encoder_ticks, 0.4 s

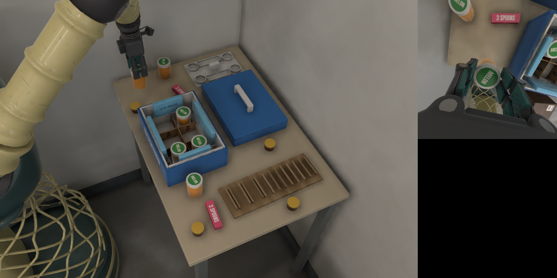R joints 136 5 46 112 -47 -47 77, 601 104 186, 1 1 -100, -11 -99 -1, 50. Torso joints 597. Base. Camera 278 -939 1161, 31 52 -79, 86 -51 0
3600,2101,2569,3321,1508,1515,2927,50,597,0,0,2048

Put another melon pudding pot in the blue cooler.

3650,2213,2535,3378,1496,1476,2866,41,597,0,0,2048
